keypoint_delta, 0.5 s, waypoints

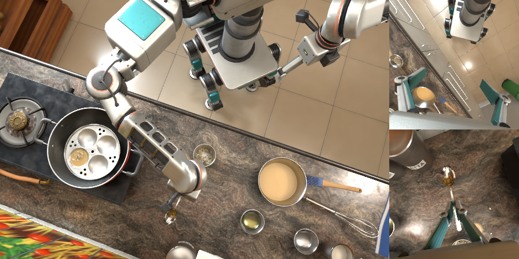R -54 981 -41, -12 97 -22, -89 0 46, 8. L 314 778 341, 0 100 0, 90 0 43, 144. Camera 1068, -1 98 19, 100 1 0

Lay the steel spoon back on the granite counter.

R504568504497494488504495480 L500500500
